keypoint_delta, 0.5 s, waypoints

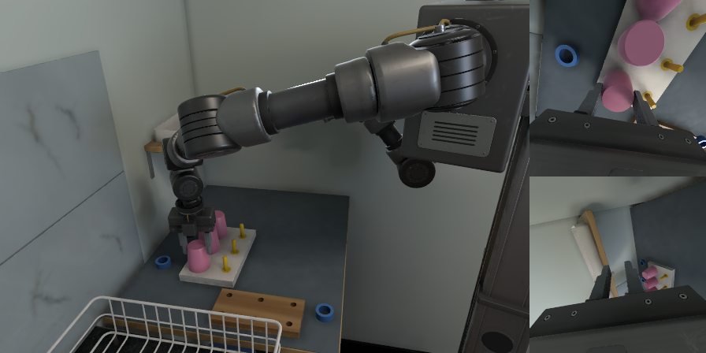R 89 359 1165, -84 50 20, 49 87 -11, 25. L -201 610 828, 1 100 7, 100 0 -5, 52. Base. Camera 1531, -1 44 90, 100 3 0

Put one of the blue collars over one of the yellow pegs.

R500500500 L500495500514501499486501500 B500500500
